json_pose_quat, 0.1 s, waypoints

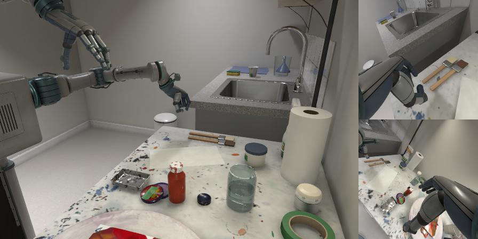R 416 120 388, 0 0 -100, 93 38 0, 93, tips 15 -10 122, 21 103 119, 4 105 123, -13 105 119, -28 101 98. L 479 559 122, 31 -14 -94, -11 -99 11, 11, tips 17 -27 104, 17 -68 105, 6 -37 86, -9 -32 78, -19 -32 70. Camera 916 -322 476, -43 82 -37, 89 46 -2
{"right": {"position": [0.416, 0.120, 0.388], "rotation": [0.000, -0.557, -0.831, 0.000], "gripper": 0.093, "thumb": [0.015, -0.010, 0.122], "index": [0.021, 0.103, 0.119], "middle": [0.004, 0.105, 0.123], "ring": [-0.013, 0.105, 0.119], "little": [-0.028, 0.101, 0.098]}, "left": {"position": [0.479, 0.559, 0.122], "rotation": [0.063, 0.984, -0.043, 0.161], "gripper": 0.011, "thumb": [0.017, -0.027, 0.104], "index": [0.017, -0.068, 0.105], "middle": [0.006, -0.037, 0.086], "ring": [-0.009, -0.032, 0.078], "little": [-0.019, -0.032, 0.070]}}

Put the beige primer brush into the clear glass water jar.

{"right": {"position": [0.416, 0.119, 0.388]}, "left": {"position": [0.521, 0.584, 0.063], "rotation": [0.072, 0.977, 0.065, 0.191], "index": [0.017, -0.069, 0.106], "ring": [-0.009, -0.031, 0.077], "little": [-0.018, -0.033, 0.070]}}
